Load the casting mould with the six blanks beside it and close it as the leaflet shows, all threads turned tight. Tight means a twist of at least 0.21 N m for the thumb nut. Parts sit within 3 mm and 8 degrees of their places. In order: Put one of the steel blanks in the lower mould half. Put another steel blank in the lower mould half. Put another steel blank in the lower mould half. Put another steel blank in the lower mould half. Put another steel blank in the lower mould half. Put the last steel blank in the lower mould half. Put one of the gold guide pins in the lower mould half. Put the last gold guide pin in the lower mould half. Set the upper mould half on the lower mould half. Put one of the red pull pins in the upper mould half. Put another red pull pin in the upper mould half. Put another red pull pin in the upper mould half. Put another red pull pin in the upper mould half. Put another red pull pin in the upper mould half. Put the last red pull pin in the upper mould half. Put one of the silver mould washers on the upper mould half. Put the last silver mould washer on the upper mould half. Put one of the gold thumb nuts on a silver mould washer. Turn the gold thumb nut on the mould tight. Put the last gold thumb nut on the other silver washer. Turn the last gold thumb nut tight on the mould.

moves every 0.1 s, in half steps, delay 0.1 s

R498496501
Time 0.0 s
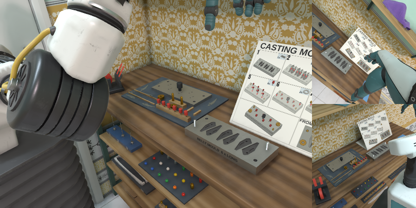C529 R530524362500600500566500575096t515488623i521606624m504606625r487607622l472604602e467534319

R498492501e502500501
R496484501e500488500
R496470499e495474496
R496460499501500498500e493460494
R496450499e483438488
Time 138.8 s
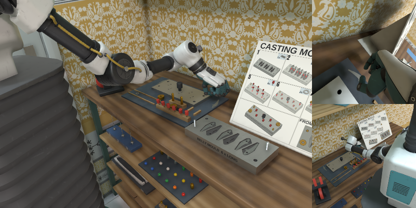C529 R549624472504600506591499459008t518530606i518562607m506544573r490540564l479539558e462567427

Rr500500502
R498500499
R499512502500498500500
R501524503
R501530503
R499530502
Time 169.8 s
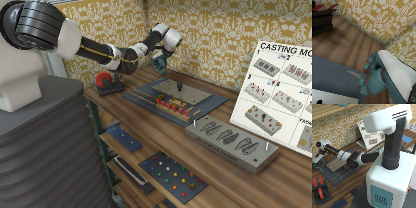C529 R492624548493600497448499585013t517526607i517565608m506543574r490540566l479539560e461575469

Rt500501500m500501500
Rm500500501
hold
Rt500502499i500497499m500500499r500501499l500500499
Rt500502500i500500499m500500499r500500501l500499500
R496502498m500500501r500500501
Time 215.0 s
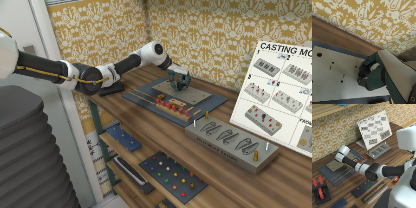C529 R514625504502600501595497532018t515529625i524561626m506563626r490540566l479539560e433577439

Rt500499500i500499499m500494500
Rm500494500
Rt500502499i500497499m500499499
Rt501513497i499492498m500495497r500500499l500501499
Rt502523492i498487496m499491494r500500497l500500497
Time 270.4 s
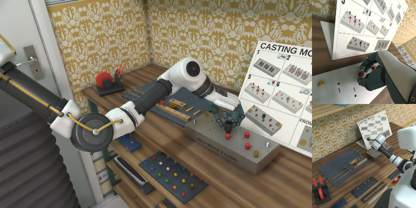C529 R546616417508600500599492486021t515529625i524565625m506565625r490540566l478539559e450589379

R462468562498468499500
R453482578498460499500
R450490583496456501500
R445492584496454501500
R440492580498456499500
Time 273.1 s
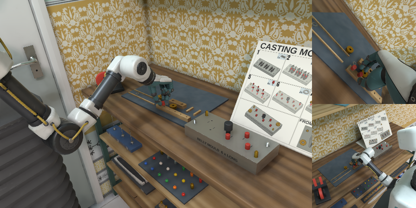C529 R495620469514599502557490581022t515529625i524565625m506565625r490540566l478539559e419605401

hold
hold
Rt500506500i500495500m500495500
hold
Rt500506500i500494500m500495500
Rt500505500i500494500m500495500
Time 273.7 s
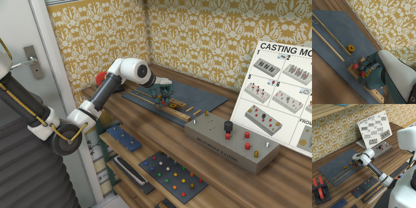C529 R495622469514599502557490581014t515533625i524561626m506562625r490540566l478539559e419606401

Rt500505500i500494500m500495500
Rt500500499m500498500
Rt501505498i499498499m500499499r500500499
R498498501t501507498r500500497l501500497
Rt501508498i499498499m500498499
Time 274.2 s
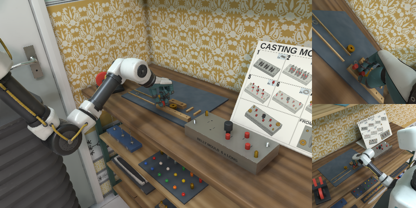C529 R495622469514599502557490581008t515535625i524556626m506558626r490540566l478539559e419606401

Rt501506499r500500497
Rm500497499r500501498l500501498
Rr500501498
hold
R496494499
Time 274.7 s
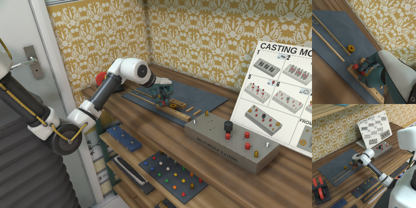C529 R495622469514599502557490581007t515536625i524557626m506558625r490541561l479540555e419606401

R494478500
R492456500
R494430500
R496410501
R498396499
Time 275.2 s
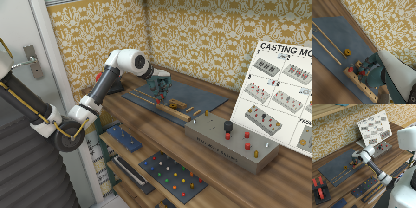C529 R494611469515599502557490581007t515536625i524557626m506558625r490541561l479540555e420605403

R499390498500502500500
R502386494500506500500
R506388487501510502500
R517394472503520505500
R531408455505534506500
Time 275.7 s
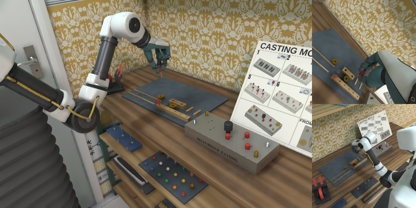C529 R495583467514599502562489578007t515536625i524557626m506558625r490541561l479540555e431596413

R543442440506546508500
R551472430507552511500
R555490423507554511500
R559496418505554510500
R562496412504550507500
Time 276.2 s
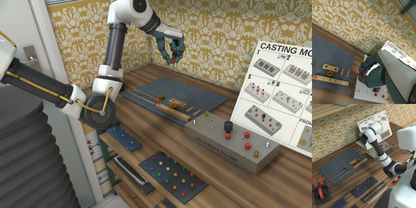C529 R509572449506600504590493542007t515536625i524557626m506558625r490541561l479540555e447589405

R562496412502542507500
R562504412503532505500t500505499
R559514416501522504500
R551540423499516502500
R541566441500512500500
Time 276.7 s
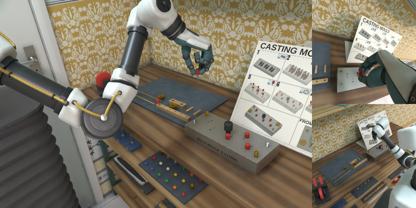C529 R526575425501600504599498511007t515536625i524557626m506558625r490541561l479540555e459580378

R527588460502508501500
R516598474t500506498i500497499r500500499l500500499
R509600486500502500500
R504592493
R501574498
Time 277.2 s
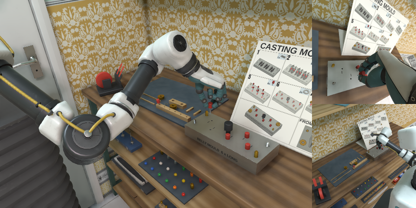C529 R532598416501600505600499506007t515536625i524557626m506558626r490541560l478540555e454581360

R498550499
R498522501
R498504501
hold
hold
R496498501
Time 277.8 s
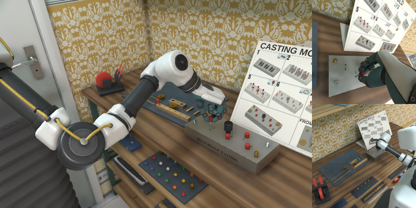C529 R533611416501600505600499506006t515536625i524557626m506558626r490541560l478540554e450586360

R496502501499500498500
R496506501497500497500
R498508501
R498504501
R498502499
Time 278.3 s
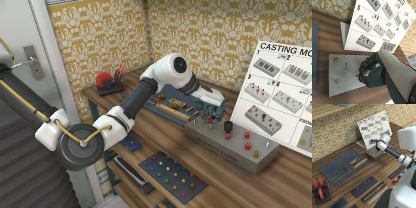C529 R532613416502600503600498506006t515536625i524557626m506558626r490541560l478540554e448587361

R498502499
R498504499
R498504501
R496504501
R498504501
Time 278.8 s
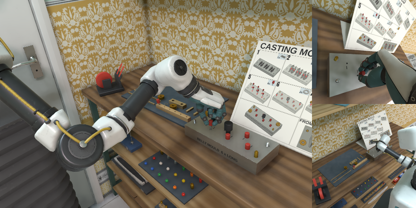C529 R532615416502600503600498506006t515536625i524557626m506558626r490541560l478540554e448588362

R498506501
R498506501
R498506499
R498506499
R498506499
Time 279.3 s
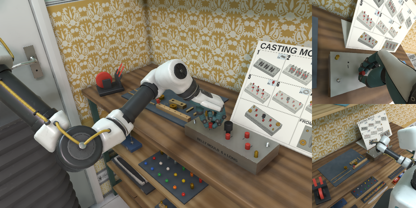C529 R532617416502600503600498506006t515536625i524557626m506558626r490541560l478540554e447589362

R498506499
hold
hold
R498496501
hold
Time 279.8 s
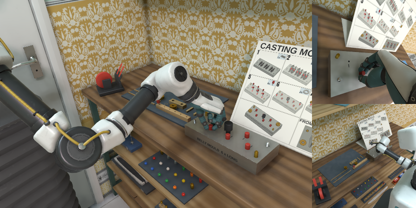C529 R532619416502600503600498506006t515536625i524557626m506558626r490541560l478540554e446589362

Rt501505498
Rt500502500i500499500m500499500
Rt500499500i500501500m500501500
Rt500497500i500503500m500503500
Rt500495500i500505500m500505500
